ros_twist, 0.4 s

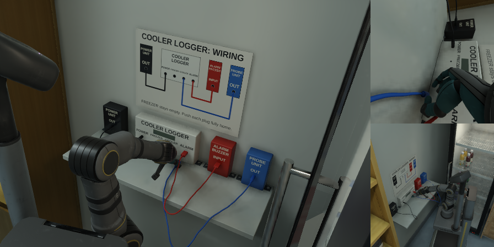R 461 -60 16, 44 -50 -74, 75 66 0, 14, tips 14 21 91, 14 58 92, 6 36 62. Base. Camera -483 -246 746, 85 15 -51, 21 -97 7

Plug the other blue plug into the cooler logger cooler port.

twist: {linear: {x: 0.007, y: -0.017, z: -0.021}, angular: {x: 0.00, y: 0.00, z: 0.00}}
gripper: {position: 0.014}
thumb: {thumb_x: 0.000, thumb_y: 0.000, thumb_z: 0.000}
index: {index_x: 0.000, index_y: 0.000, index_z: 0.000}
middle: {middle_x: 0.000, middle_y: 0.000, middle_z: 0.000}
cmd_vel: {linear: {x: 0.000, y: 0.000}, angular: {z: 0.000}}
